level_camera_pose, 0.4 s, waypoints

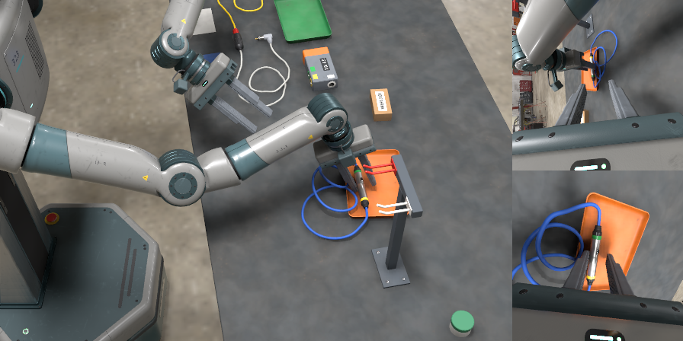R 198 1399 1077, 36 93 0, 93 -36 10, 35. L -42 1259 1159, 75 58 -32, -65 75 -15, 47. Camera 1429, -3 78 63, 100 4 0
R549850519536593500593464510035 L489815540575558468435575485047

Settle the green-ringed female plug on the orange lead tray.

R550851519536593500593464510000 L490815540575558468435575485047
